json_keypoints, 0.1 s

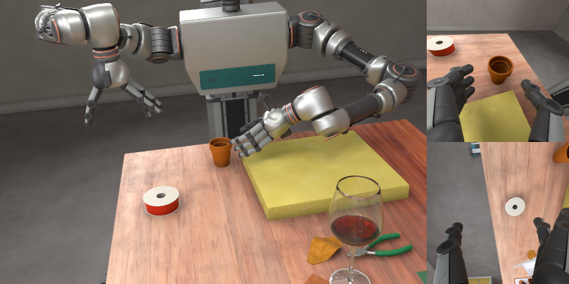R 574 -345 247, 0 0 -100, 0 100 0, 126, tips 0 -76 145, 23 103 129, 0 74 147, -23 103 129. L 456 -30 93, -26 -84 -48, -96 27 4, 86, tips 0 53 146, 23 -51 147, 0 -51 147, -23 -51 147. Camera 1636 -146 687, -89 2 -45, 7 99 -8
{"right": {"points": [574.4, -345.0, 367.5, 574.5, -418.1, 247.5, 574.5, -272.0, 247.5], "thumb": [0.0, -75.5, 145.0], "index": [23.0, 102.7, 129.2], "middle": [0.0, 73.6, 146.7], "ring": [-23.0, 102.7, 129.2]}, "left": {"points": [487.2, 70.9, 150.4, 405.2, -15.4, 94.9, 507.5, -44.2, 90.6], "thumb": [0.0, 52.6, 145.6], "index": [23.0, -51.4, 146.9], "middle": [0.0, -51.4, 146.9], "ring": [-23.0, -51.4, 146.9]}}

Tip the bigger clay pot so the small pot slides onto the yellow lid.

{"right": {"points": [574.4, -345.1, 367.3, 574.5, -418.1, 247.3, 574.5, -272.0, 247.3], "thumb": [0.0, -75.3, 145.1], "index": [23.0, 103.0, 129.1], "ring": [-23.0, 103.0, 129.1]}, "left": {"points": [490.5, 65.8, 139.3, 404.0, -16.9, 85.2, 504.4, -52.9, 84.8], "thumb": [0.0, 53.0, 145.6], "index": [23.0, -51.8, 146.9], "middle": [0.0, -51.8, 146.9], "ring": [-23.0, -51.8, 146.9]}}
